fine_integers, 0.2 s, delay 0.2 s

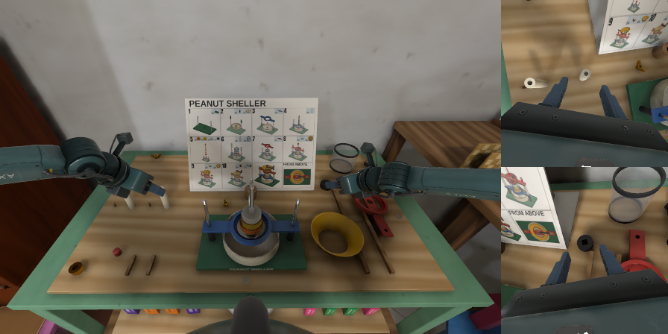R 604 -275 73, 67 23 -71, 33 -95 0, 54. L 530 276 121, 46 -18 -87, -36 -93 0, 60. Base. Head 0 40. Camera 114 0 548, 77 0 -64, 0 -100 0
60402,-27464,7326,-27556,-4647,-11394,5447,53041,27576,12142,28973,-5418,7736,6030,0,0,0,8,6984

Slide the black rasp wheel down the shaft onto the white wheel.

61581,-27069,6061,-27557,-4642,-11394,5273,53042,27573,12144,28973,-5418,7736,6030,-15,2,0,23,6994
